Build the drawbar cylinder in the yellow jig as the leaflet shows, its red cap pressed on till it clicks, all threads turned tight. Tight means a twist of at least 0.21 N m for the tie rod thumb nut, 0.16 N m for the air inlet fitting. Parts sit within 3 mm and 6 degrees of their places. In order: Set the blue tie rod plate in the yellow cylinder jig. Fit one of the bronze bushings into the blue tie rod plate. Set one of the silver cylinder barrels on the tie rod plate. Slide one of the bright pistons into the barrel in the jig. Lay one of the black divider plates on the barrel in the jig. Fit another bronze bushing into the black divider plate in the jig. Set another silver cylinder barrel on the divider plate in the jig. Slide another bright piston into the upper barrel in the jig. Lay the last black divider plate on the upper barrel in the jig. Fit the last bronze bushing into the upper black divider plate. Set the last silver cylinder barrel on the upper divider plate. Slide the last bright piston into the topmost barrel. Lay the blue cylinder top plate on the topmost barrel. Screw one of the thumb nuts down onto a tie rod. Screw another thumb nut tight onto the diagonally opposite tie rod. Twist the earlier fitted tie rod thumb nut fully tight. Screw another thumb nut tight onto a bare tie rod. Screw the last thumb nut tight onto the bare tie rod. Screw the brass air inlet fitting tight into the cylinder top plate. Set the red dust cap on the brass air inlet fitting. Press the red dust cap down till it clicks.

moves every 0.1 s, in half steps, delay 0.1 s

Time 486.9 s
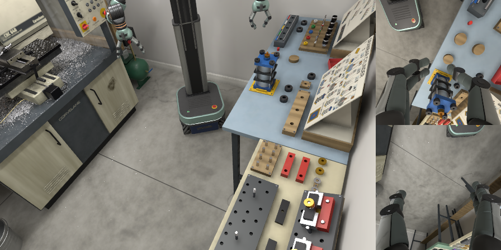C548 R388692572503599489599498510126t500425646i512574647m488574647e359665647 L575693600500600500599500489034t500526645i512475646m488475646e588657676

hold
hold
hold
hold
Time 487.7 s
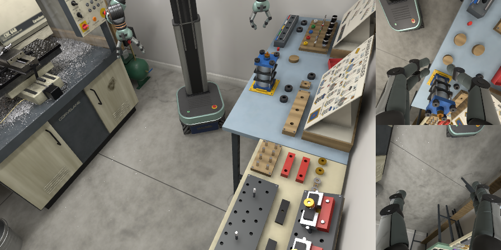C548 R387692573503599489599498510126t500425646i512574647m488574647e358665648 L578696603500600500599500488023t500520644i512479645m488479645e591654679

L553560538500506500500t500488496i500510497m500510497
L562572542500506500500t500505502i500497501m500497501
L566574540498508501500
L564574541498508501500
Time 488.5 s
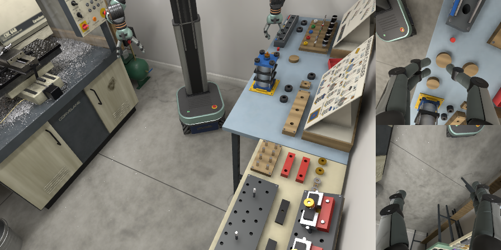C548 R388691573503599489599498510126t500425646i512574647m488574647e358665648 L603726619500600500598500478030t500524646i512477646m488477646e598640694

L558568538499506498500
L544552530499504498500
L530534522
L513516511500502500500
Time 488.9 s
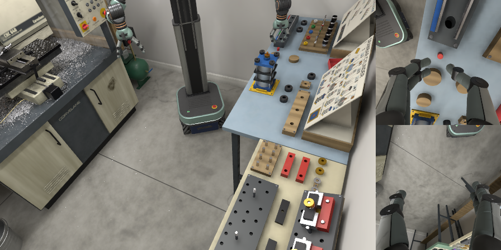C548 R388691573503599489599498510126t500425646i512574647m488574647e358665648 L614739626500600500597500475030t500524646i512477646m488477646e595645695

hold
hold
hold
hold
hold
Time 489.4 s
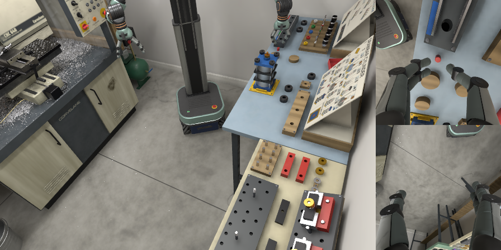C548 R388691573503599489599498510126t500425646i512574647m488574647e358665648 L614739626500600500597500474030t500524646i512477646m488477646e594646695

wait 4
L498498501
hold
hold
hold
L500512500
L502528499
L501542502
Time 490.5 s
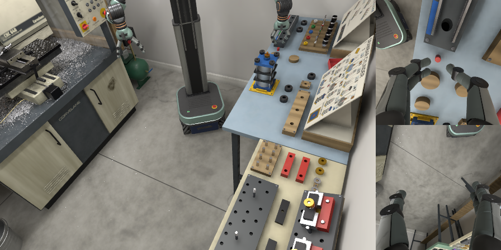C548 R388691573503599489599498510126t500425646i512574647m488574647e358665648 L614742625500600500597500475030t500524646i512477646m488477646e592650694

L501548502
L498540501
L498526501
L499510503
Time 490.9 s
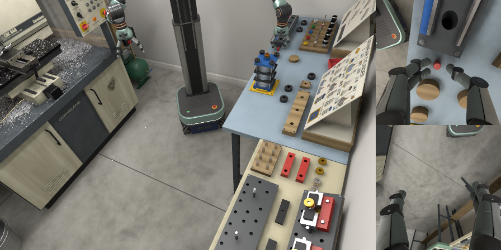C548 R388691573503599489599498510126t500425646i512574647m488574647e358665648 L614750625499600500597501474030t500524646i512477646m488477646e587658692

L499502503
hold
hold
Lt500495500i500504500m500503500
Lm500504500
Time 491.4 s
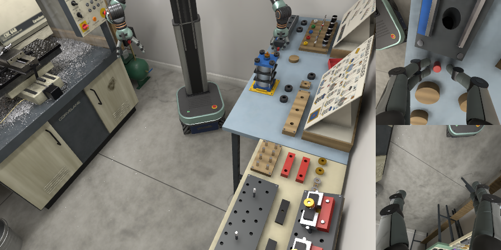C548 R388691573503599489599498510126t500425646i512574647m488574647e358665648 L614751625500600500597500474029t500524646i512477646m488477646e586658692

Lt500495500i500504500
Lt500495500i500504500m500504500
Lt500495500i500504500m500504500
Lt500495500i500504500m500504500
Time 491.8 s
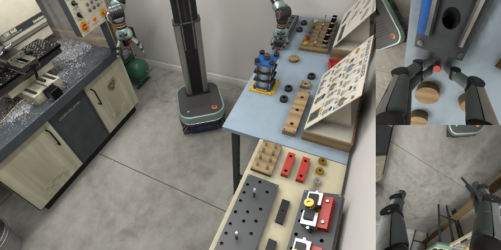C548 R388691573503599489599498510126t500425646i512574647m488574647e358665648 L614751625500600500597500474018t500517646i512482646m488482646e586658692

Lt500495500i500504500m500504500
Lt500495500i500504500m500504500
Lt500495500i500505500m500504500
Lt500499500i500500501m500504500
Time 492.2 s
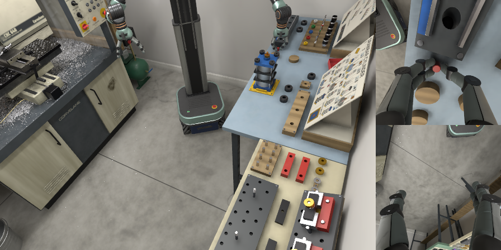C548 R388691573503599489599498510126t500425646i512574647m488574647e358665648 L614751625500600500597500474007t500511646i512487647m488487646e586658692

Li500499500m500504501
Lt500496499i500503499m500501500
Lt500492496i500507497m500503498
Lt500490496i500508497m500504497
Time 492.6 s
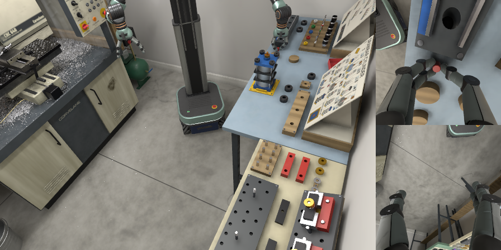C548 R388691573503599489599498510126t500425646i512574647m488574647e358665648 L614751625500600500597500474006t500511646i512487647m488488647e586658692

L498496501
L498480501m500505498
L498458497t500493497
L491432485
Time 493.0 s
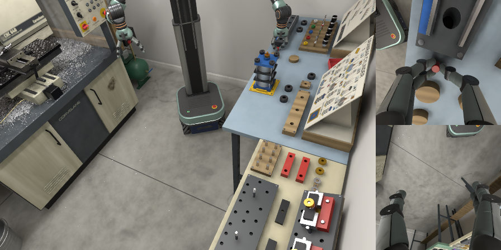C548 R388691573503599489599498510126t500425646i512574647m488574647e358665648 L614747625500600500597500475004t500509645i512487647m488488646e589655693

L483414468
L472414449
L465422430500498500500
L459432417
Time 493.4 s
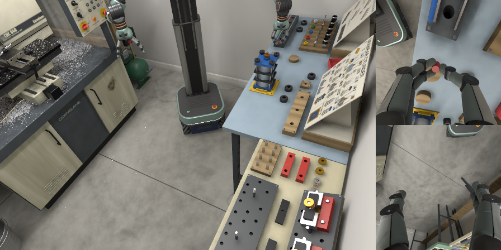C548 R388691574503599489599498510126t500425646i512574647m488574647e358665648 L610732617500600500597500475004t500509645i512487647m488488646e593650690

L456438415
L456440415
L457440414
L458440415
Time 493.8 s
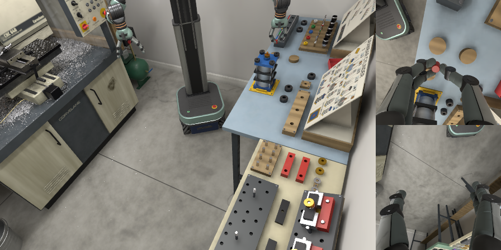C548 R388691573503599489599498510126t500425646i512574647m488574647e358665648 L600717595500600500597500475004t500509645i512487647m488488646e585660674

L458442418
L456440415
L457442416
L456440415499498498500
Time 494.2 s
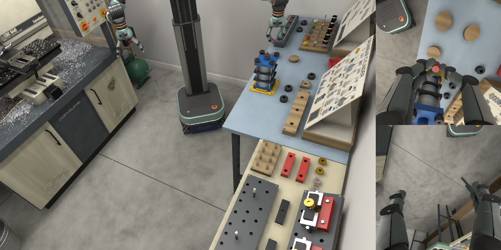C548 R388691573503599489599498510126t500425646i512574647m488574647e358665648 L592706579500600500597500475004t500509645i512487647m488488646e574664653

L457440416
L458440415
L459440417500500500500
L459440417
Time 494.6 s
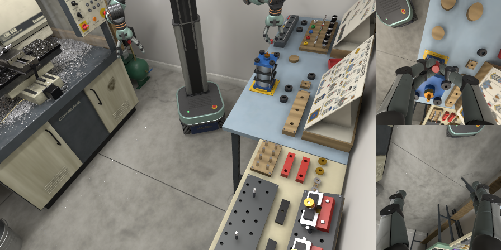C548 R387692573503599489599498510126t500425646i512574647m488574647e358665648 L582693559500600500597500476004t500509645i512487647m488488646e563658632

L459444420
L465468435
L474492448
L486518473
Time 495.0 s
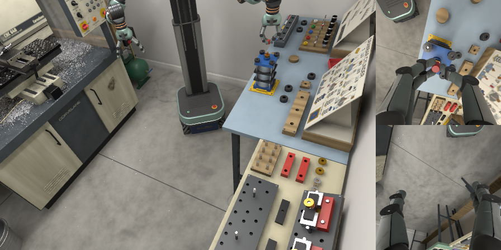C548 R387692573503599489599498510126t500425646i512574647m488574647e358665648 L575686543500600500597500476004t500509645i512487647m488488646e554648618

L496530489
L500524500
hold
hold
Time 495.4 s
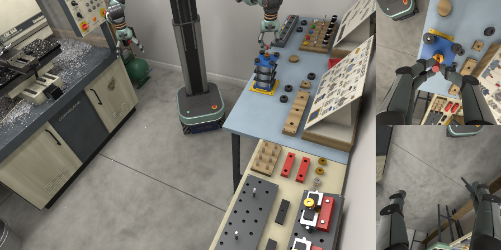C548 R388691573503599489599498510126t500425646i512574647m488574647e358665648 L574690542500600500597500476004t500509645i512487647m488488646e553647617

L499498503
R499498503
hold
Li500508497m500506497
hold
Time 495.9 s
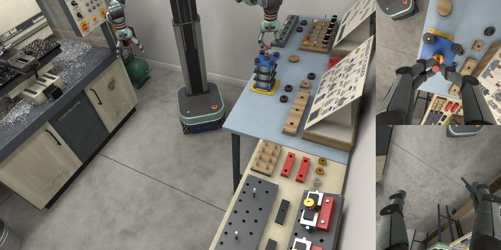C548 R387692573503599489599498510126t500425646i512574647m488574647e358665648 L574690542500600500597500476004t500509645i512487647m488488646e553647617

hold
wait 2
L502498503
hold
Lm500505499
